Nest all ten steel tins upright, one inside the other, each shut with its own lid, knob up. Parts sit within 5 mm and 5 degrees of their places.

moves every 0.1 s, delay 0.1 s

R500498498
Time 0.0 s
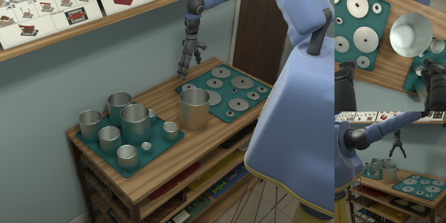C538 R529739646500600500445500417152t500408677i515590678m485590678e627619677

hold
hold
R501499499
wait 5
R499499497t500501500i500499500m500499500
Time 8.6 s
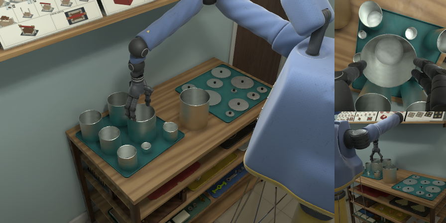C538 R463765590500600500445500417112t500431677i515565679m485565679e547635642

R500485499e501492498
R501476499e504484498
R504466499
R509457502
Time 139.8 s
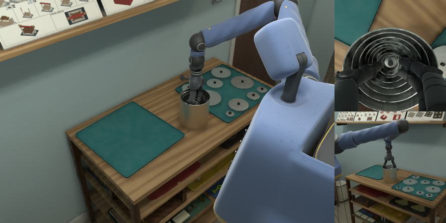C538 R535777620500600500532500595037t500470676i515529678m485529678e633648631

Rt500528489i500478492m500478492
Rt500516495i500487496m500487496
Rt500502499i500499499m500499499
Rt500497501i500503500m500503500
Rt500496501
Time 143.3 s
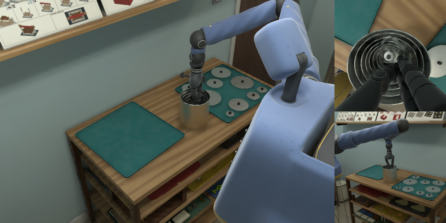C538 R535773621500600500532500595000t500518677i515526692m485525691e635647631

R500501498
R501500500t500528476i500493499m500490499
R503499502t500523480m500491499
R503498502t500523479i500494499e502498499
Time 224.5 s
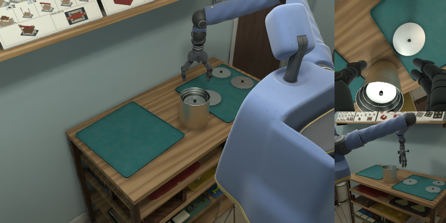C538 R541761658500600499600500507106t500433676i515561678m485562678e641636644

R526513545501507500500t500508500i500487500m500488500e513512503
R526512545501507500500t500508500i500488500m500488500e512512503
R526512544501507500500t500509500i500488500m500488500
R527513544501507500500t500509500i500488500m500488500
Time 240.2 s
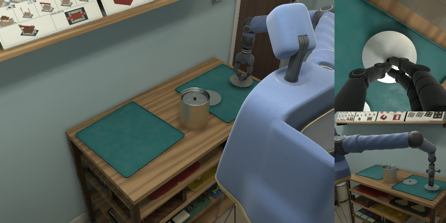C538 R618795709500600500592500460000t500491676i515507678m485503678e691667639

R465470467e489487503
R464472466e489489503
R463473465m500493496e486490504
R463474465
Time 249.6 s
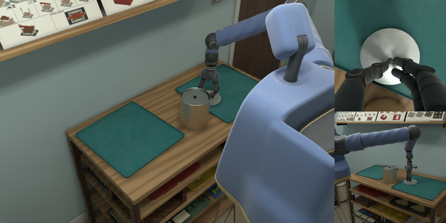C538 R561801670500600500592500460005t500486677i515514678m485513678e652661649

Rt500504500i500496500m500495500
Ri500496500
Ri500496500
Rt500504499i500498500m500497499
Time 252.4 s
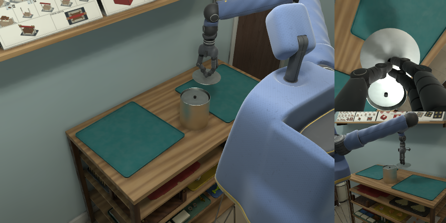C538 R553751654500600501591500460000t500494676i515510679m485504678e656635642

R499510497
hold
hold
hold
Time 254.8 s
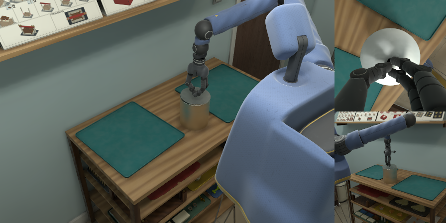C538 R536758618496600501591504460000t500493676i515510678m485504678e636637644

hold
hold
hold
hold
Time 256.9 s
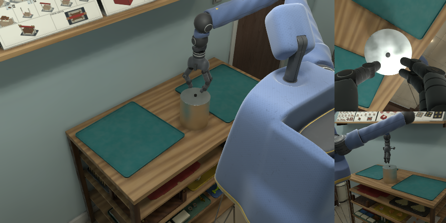C538 R537746616499600500591500459045t500466676i515533678m485533678e637629642

R528471469
R526474471
R520480477e516482490
R513486483e511477488
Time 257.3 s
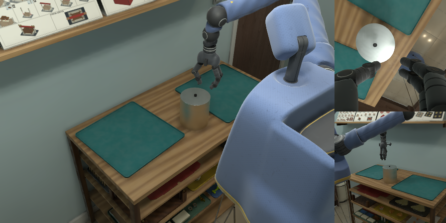C538 R548734604499600501591501459045t500466676i515533678m485533678e647621638

R506493490e505485492
hold
R500499499
hold
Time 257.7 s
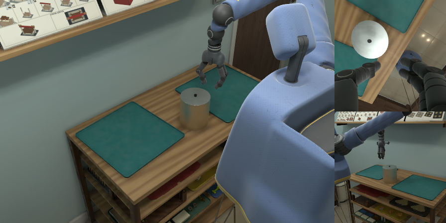C538 R552730599500600500591500459045t500466676i515533678m485533678e649614635

hold
hold
R500499497
R500499497
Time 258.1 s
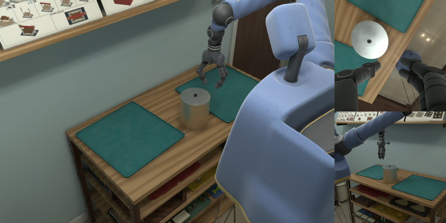C538 R552730600500600500591500459045t500466676i515533678m485533678e650614635

hold
hold
hold
hold
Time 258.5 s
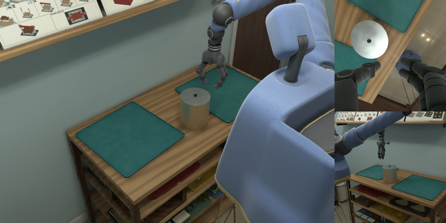C538 R552731599500600500591500459045t500466676i515533678m485533678e649614635

hold
hold
hold
hold
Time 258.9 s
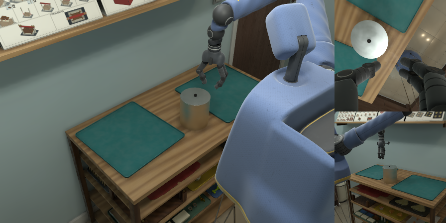C538 R552731599500600500591500459045t500466676i515533678m485533678e649614635

done
